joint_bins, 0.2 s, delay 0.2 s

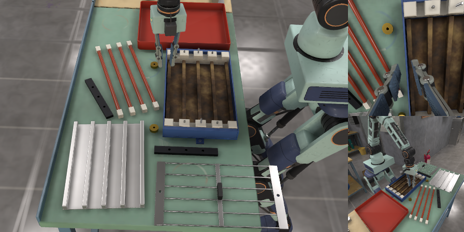R joints 2 28 3 111 -2 40 81, 486 5 97, 1 0 -100, -98 -20 -1, 25. Torso joints 329. Base. Camera 476 982 941, -2 -66 -75, -100 -2 4

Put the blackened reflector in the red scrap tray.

116 112 126 154 131 116 150 46 128 128 128 128
